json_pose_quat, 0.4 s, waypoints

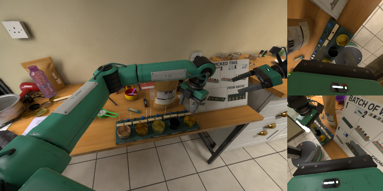R 697 -265 233, 3 77 -64, 100 -4 0, 100. L 589 -59 129, 0 4 -100, -62 -78 -3, 63. Base. Head 18 38. Camera 138 25 517, 75 24 -62, 31 -95 0
{"right": {"position": [0.697, -0.265, 0.233], "rotation": [0.295, -0.654, -0.626, -0.306], "gripper": 0.100}, "left": {"position": [0.589, -0.059, 0.129], "rotation": [0.019, -0.943, 0.331, 0.005], "gripper": 0.063}, "base": [0.000, 0.000, 0.000], "head": [0.313, 0.662]}

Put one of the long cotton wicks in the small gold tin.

{"left": {"position": [0.593, -0.035, 0.129], "rotation": [0.034, -0.832, 0.554, 0.007]}, "head": [0.311, 0.663]}
